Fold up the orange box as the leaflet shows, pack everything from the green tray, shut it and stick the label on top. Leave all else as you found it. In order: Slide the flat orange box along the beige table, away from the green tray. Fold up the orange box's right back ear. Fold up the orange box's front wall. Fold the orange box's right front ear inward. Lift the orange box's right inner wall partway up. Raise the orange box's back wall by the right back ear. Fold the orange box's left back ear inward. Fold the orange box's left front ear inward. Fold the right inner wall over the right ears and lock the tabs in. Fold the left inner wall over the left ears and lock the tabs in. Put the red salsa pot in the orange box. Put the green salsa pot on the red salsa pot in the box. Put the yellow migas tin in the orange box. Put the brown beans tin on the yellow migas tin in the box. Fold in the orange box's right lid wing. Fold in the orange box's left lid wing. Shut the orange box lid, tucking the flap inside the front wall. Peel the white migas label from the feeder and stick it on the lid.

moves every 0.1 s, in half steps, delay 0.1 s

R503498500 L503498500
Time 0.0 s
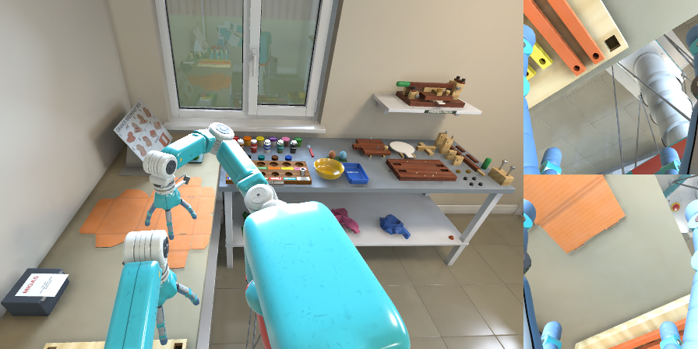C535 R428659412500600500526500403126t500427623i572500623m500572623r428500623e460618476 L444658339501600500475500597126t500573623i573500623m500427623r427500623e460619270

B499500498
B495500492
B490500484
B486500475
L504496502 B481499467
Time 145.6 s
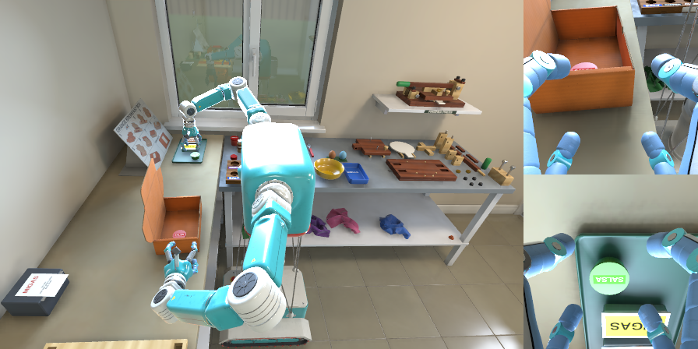C535 R409688579500600500425500566071t500457623i542500623m500542623r457500623e470617615 L438685400493525597572434522080t500547623i546500623m500454623r454500623e497628329

R499522524
R498548550
R499556557
R500552548
R500546533
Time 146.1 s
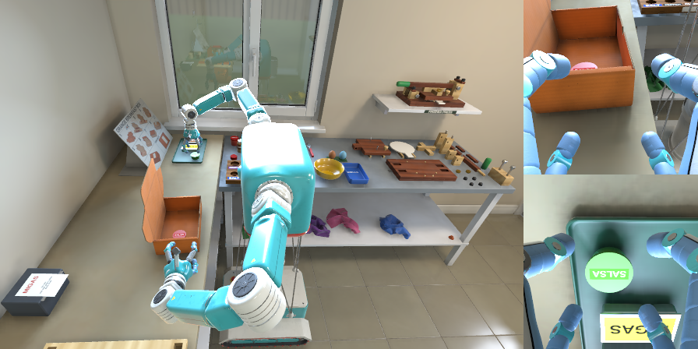C535 R408698589500600500425500566071t500457623i543500623m500542623r457500623e471620616 L438685400493525597572434522080t500547623i546500623m500454623r454500623e497628329

R501542520
R500538510
R500532503
R500518500
hold
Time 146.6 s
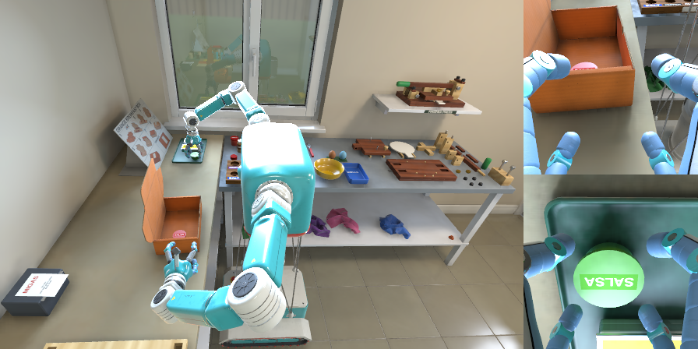C535 R408709593500600500425500566071t500457623i543500623m500542623r457500623e470623616 L438685400493525597572434522080t500547623i546500623m500454623r454500623e497628329

hold
hold
Rt500508501i492500501m500492501r508500500
Rt500512501i488500501m500488501r512500500
Rt500512500i488500500m500488500r512500499
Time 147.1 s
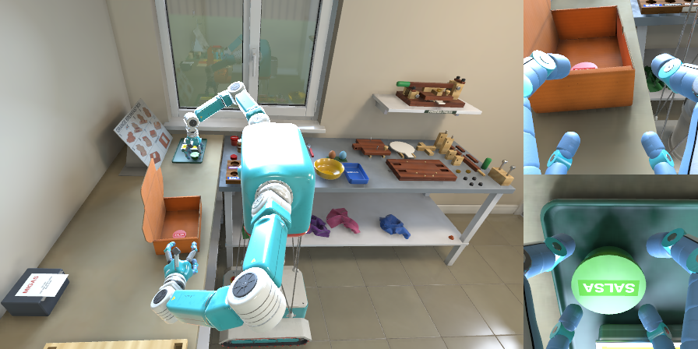C535 R408709593500600500425500566065t500461623i539500623m500539623r460500624e469623616 L438685400493525597572434522080t500547623i546500623m500454623r454500623e497628329

Rt500513500i487500500m500488500r513500500
Rt500512500i487500500m500488500r513500500
Rt500502499i496500499m500496499r503500499
Rt500503497i493500497m500491496r506500497
Rt500504497i492500496m500489495r507500496
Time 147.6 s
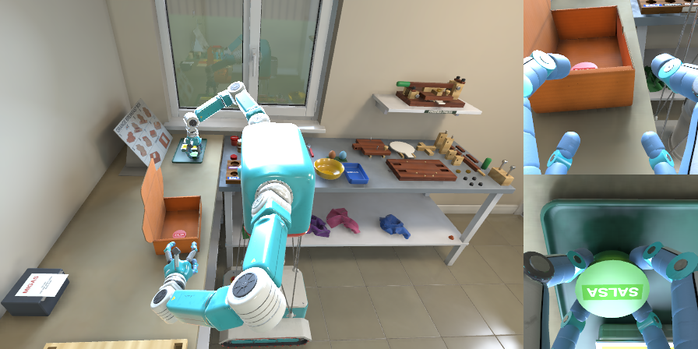C535 R408709593500600500425500566043t500473624i528500624m500529624r472500624e469623616 L438685400493525597572434522080t500547623i546500623m500454623r454500623e497628329

Rm500490496
Ri493500497m500491497
hold
hold
R502462493
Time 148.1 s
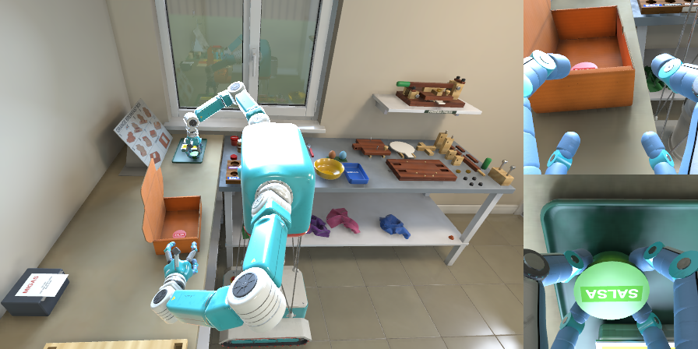C535 R408709593500600500425500566042t500473623i527500622m500528623r472500622e469623616 L438685400493525597572434522080t500547623i546500623m500454623r454500623e497628329

R504428482
R506422459
R508432433
R508442410e479480486
R509448396500498500500e468482482
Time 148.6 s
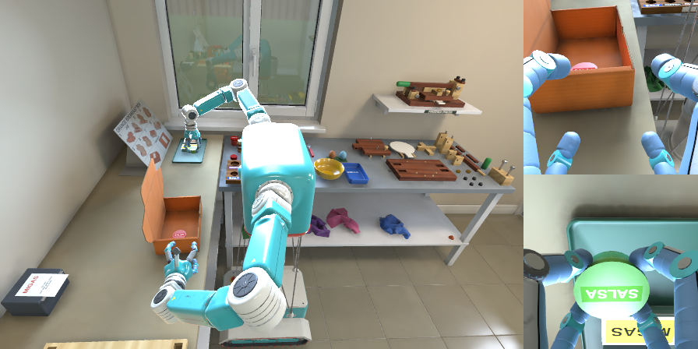C535 R409695584500600500425500566042t500473623i527500622m500528623r472500622e471619616 L438685400493525597572434522080t500547623i546500623m500454623r454500623e497628329

R512456389e456490476
R512466389500498500500e448490470
R512480386500496500500
R511488382
R511494382
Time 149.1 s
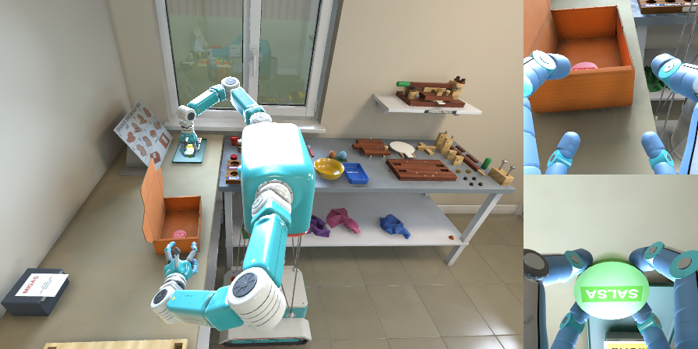C535 R412685551500600501423499564042t500473623i527500622m500528623r472500622e454616605 L438685400493525597572434522080t500547623i546500623m500454623r454500623e497628329

R513498380497498500500
R513498380e428500425
R511496379500498500500e429496413
R513496380500498500500e434500404
R513498380e443502402
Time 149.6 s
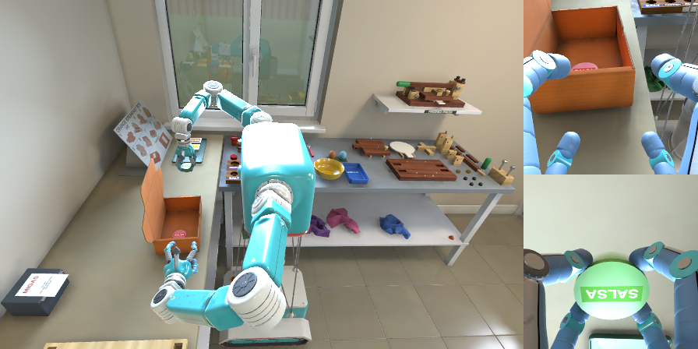C535 R415684521500600500422500563042t500473623i527500622m500528623r472500622e438616588 L438685400493525597572434522080t500547623i546500623m500454623r454500623e497628329

R511498382498496501500
R513496380
R513496380
R513498380500498500500
R512498383
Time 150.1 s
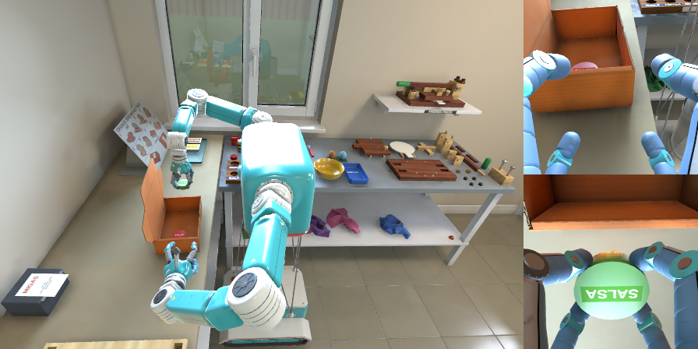C535 R418684488500600501421500562042t500473623i527500622m500528623r472500622e425617559 L438685400493525597572434522080t500547623i546500623m500454623r454500623e497628329

R514496382497496500500
R514496382i494501498r506501498
R514498382500498500500
R513496380500498500500
R512496389
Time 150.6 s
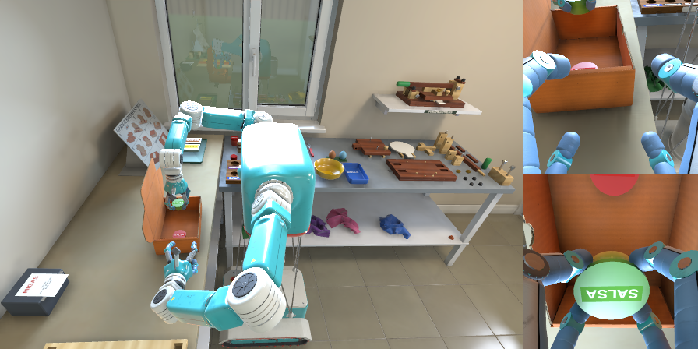C535 R422684452501600501420500559042t500473623i527500622m500528623r472500622e426621521 L438685400493525597572434522080t500547623i546500623m500454623r454500623e497628329

R508498433498498501500
hold
R500496500
hold
R503500500
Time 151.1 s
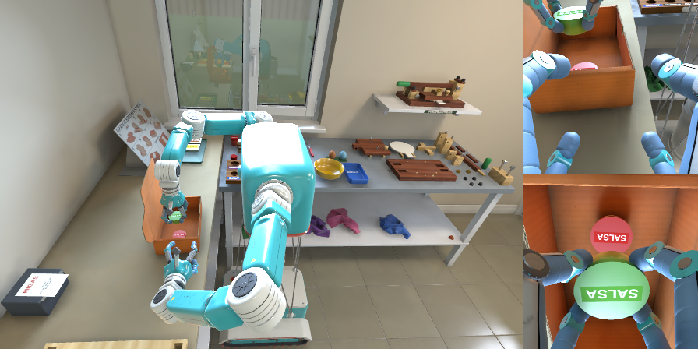C535 R423684440500600500419500559042t500473623i527500622m500528623r472500622e429622512 L438685400493525597572434522080t500547623i546500623m500454623r454500623e497628329

R501518502500502500500
R500538500500504500500
R502550499
R500554500
R501550502
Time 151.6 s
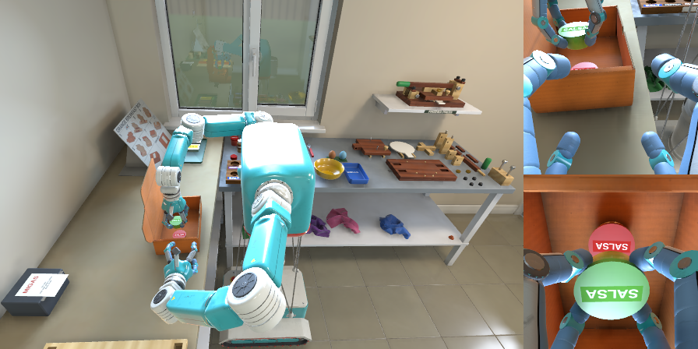C535 R423693440500600500420500560042t500473623i527500622m500528623r472500622e429628511 L438685400493525597572434522080t500547623i546500623m500454623r454500623e497628329

R503542500
R502532499
R500522500
hold
Ri494501498m500491496r506501498
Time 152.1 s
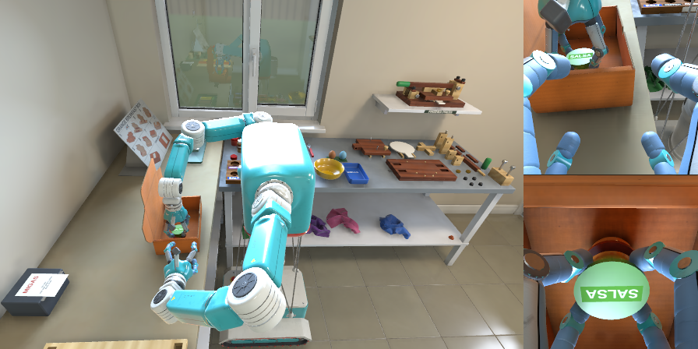C535 R423703440500600500420500560042t500473623i527500622m500528623r472500622e429633511 L438685400493525597572434522080t500547623i546500623m500454623r454500623e497628329

Ri494501498r506501498
Ri494501498r506501498
R501498502t500503499i495501499m500493498r504501499
Rt500501500i498500500m500498500r501500500
Rt500499500i501500500m500501500r499500500
Rt500498500i502500500m500502500r498500500
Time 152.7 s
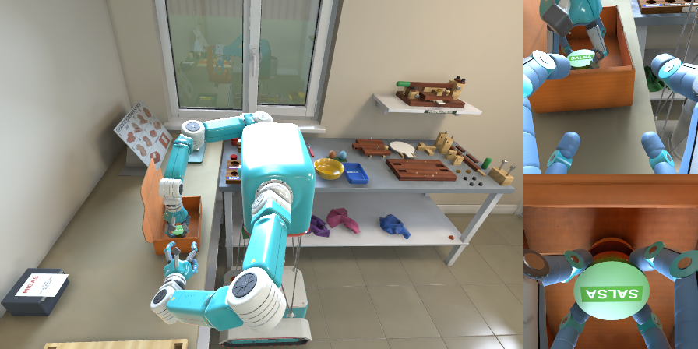C535 R423703440500600500420500560042t500473623i528500623m500529622r472500622e429633511 L438685400493525597572434522080t500547623i546500623m500454623r454500623e497628329

Rt500497500i503500500m500503500r497500500
Rt500496500i504500500m500504500r496500500
Rt500494500i505500500m500505500r495500500
Ri505500500r495500500
hold
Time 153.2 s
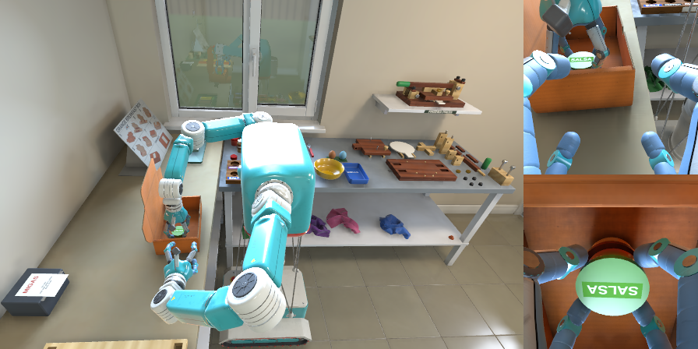C535 R423703440500600500420500560054t500467623i533500623m500534623r467500623e429633511 L438685400493525597572434522080t500547623i546500623m500454623r454500623e497628329

hold
hold
R502498499
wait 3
R501456502t500491500i509500500m500509500r491500500
R501416504500502500500t500482500i517500500m500517500r483500500e499444508
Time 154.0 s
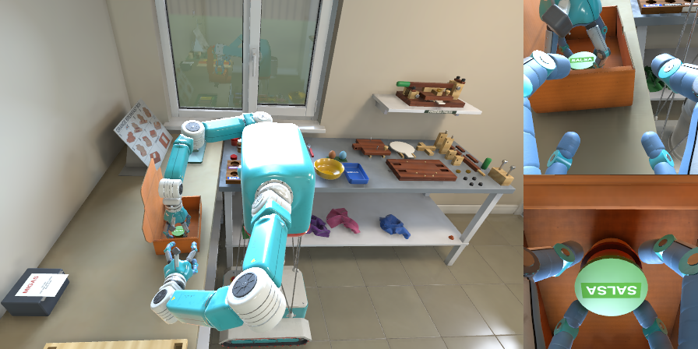C535 R423700440500600500420500560060t500463623i537500623m500537623r463500623e429631511 L438685400493525597572434522080t500547623i546500623m500454623r454500623e497628329

R499410518500504500500t500478500i522500500m500522500r478500500e495440522 Le500502500
R499430537500508500500r484500500
R493456569500514500500
R489478596500520500500m500504500
R490494613500522500500
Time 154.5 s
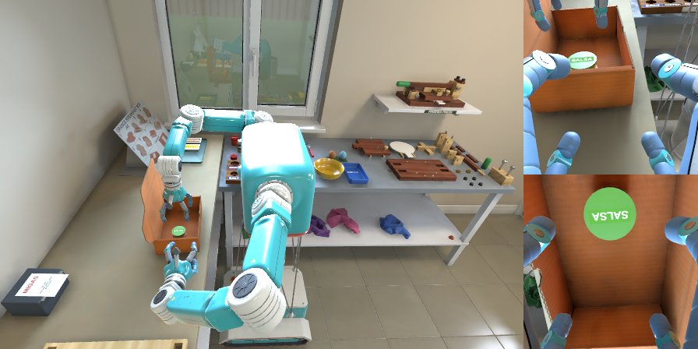C535 R421685455500600500427500568103t500442623i558500623m500558623r442500623e425619526 L438685400493525597572434522080t500547623i546500623m500454623r454500623e497628329

R489500618500524500500
R487500620502526499500
R489500621502524499500
R489500621501524502500
R487500620501526502500
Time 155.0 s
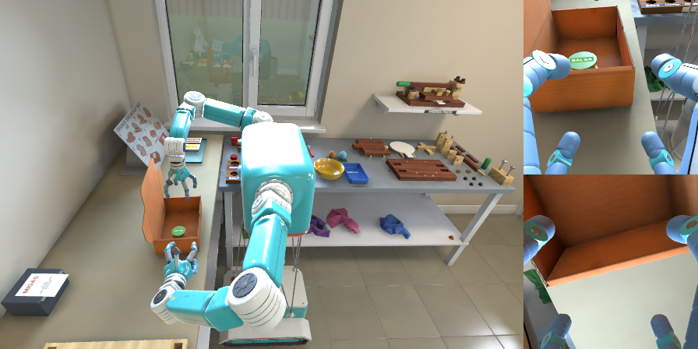C535 R418685488500600500445500583104t500441623i558500623m500559623r442500623e425617559 L438685400493525597572434522080t500547623i546500623m500454623r454500623e497628329

R485500619502526499500e533490606
R480500620502528499500
R473500618500530500500
R468500617500532500500
R468502617502534499500
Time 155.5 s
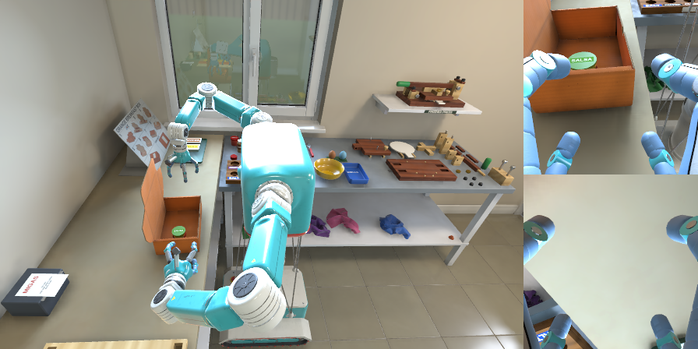C535 R412686517500600499467501594104t500441623i558500623m500559623r442500623e434616582 L438685400493525597572434522080t500547623i546500623m500454623r454500623e497628329

R467500616502534499500e552496566
R465500617501534502500
R467500616501534502500
R468502617500534500500
R465500617500534500500
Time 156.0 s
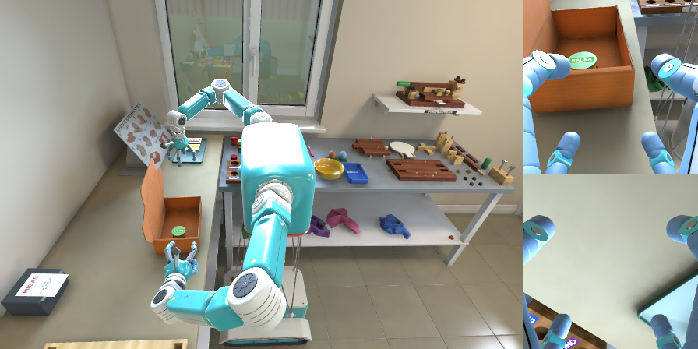C535 R401687552500600500502500600104t500441623i558500623m500559623r442500623e451616603 L438685400493525597572434522080t500547623i546500623m500454623r454500623e497628329

R465500614500534500500
R465500614500534500500
R465500617501534502500e520504515
R467500616503534500500e512502508
R467498613500532500500e504508505
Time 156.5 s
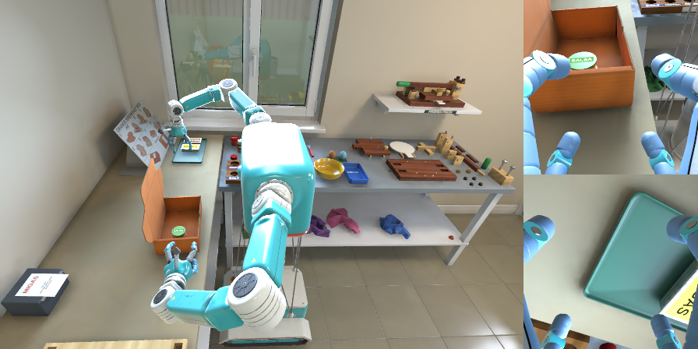C535 R391688584500600500534500594104t500441623i558500623m500559623r442500623e458618609 L438685400493525597572434522080t500547623i546500623m500454623r454500623e497628329

R467500616500534500500e496514501
R465502617501534502500e486518496
R468500607501532502500e479516489
R482500565500520500500
R495498522
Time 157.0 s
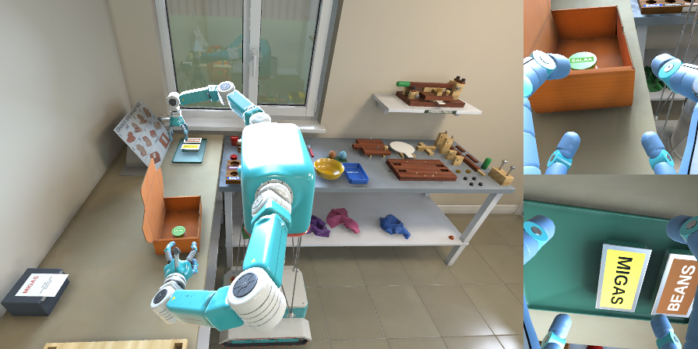C535 R383688611500600500558500581104t500441623i559500623m500559623r442500623e455621608 L438685400493525597572434522080t500547623i546500623m500454623r454500623e497628329

hold
hold
R528522506501506502500
R554546513501510502500
R564554516500512500500
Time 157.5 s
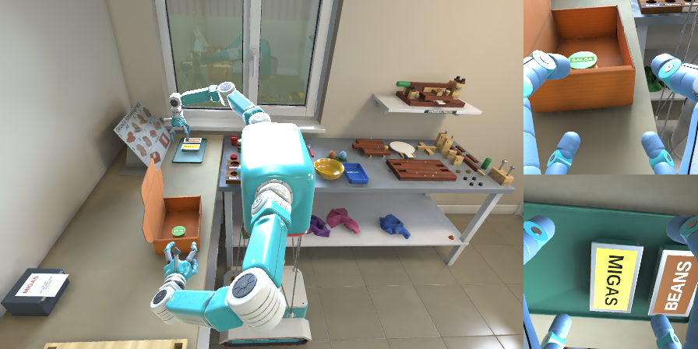C535 R389694613500600500562500579104t500441623i559500623m500559623r442500623e459622611 L438685400493525597572434522080t500547623i546500623m500454623r454500623e497628329

R554550513500510500500
R539548507500508500500
R524544504500506500500
R512540503
R504534502
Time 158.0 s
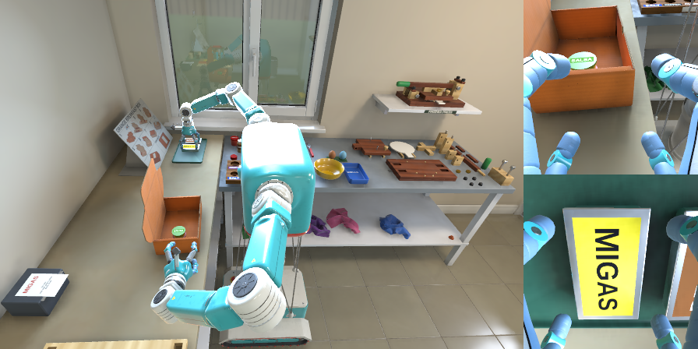C535 R398707615500600500567500574104t500441623i558500623m500559623r442500623e465625614 L438685400493525597572434522080t500547623i546500623m500454623r454500623e497628329

R500518500
hold
hold
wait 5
Rt500511500i491500500m500491500r509500500
R500498500t500515500i487500500m500488500r512500500
